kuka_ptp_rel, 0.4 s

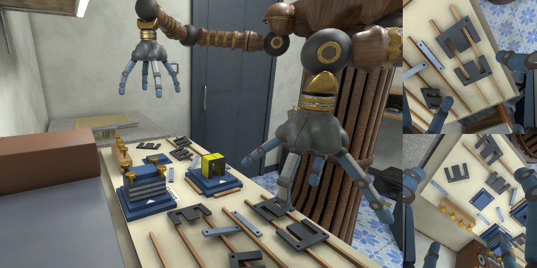R joints 42 94 -83 93 94 -96 -38, 731 -206 281, 0 0 -100, 0 100 0, 195, tips 0 -110 179, 109 0 179, 0 109 179, -109 0 179. L joints 74 87 -98 119 83 -85 63, 562 395 126, 0 -1 -100, -95 -30 0, 116, tips 0 74 179, 146 0 158, 0 -62 179, -145 0 158. Torso joints 365. Camera 951 688 391, -42 -85 -31, -90 44 2

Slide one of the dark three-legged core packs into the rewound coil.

L: PTP_REL {A1 0.71, A2 -1.13, A3 -3.79, A4 -2.28, A5 -2.47, A6 2.77, A7 -14.84}
L: GRIP(90.8)
L: SET_thumb({thumb_x 0.0, thumb_y -14.9, thumb_z 0.0})
L: SET_middle({middle_x 0.0, middle_y 3.8, middle_z 0.1})
